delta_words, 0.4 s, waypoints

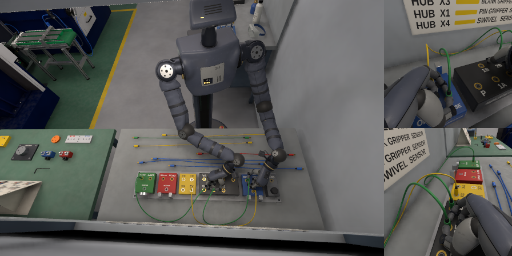R 42 989 159, -11 75 -65, -99 -3 12, 2, tips 19 34 107, 19 57 108, 7 45 63, -10 43 55, -22 42 51. L 232 996 212, -61 79 5, 13 4 99, 1, tips 19 -35 107, 18 -58 109, 6 -45 63, -10 -43 56, -22 -42 51. Base. Camera 1053, -7 87 49, 100 8 0

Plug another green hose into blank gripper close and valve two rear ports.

R up 3 tipaway 0 close 2t501519488i504483488m500500499r500500500l501499500 L up 4 away 1 tipaway 0 close 1t502475482i506525480m500500500r500500500l500500500 B500500500
